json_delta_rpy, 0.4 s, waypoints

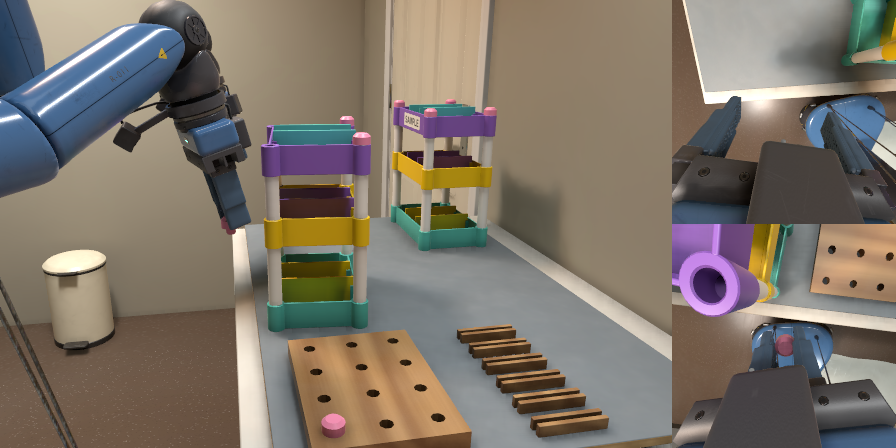R 381 15 196, 26 4 -97, 14 -99 0, 22. L 445 397 197, 27 -11 -96, -39 -92 0, 94. Base. Camera 272 -682 394, 32 90 -29, 94 -33 0

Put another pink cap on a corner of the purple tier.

{"right": {"position": {"x": 31.6, "y": 122.9, "z": 75.3}, "rotation": {"roll": 0.2, "pitch": 0.2, "yaw": 0.1}, "grip": 0.00}, "left": {"position": {"x": 0.1, "y": 0.2, "z": -0.2}}}
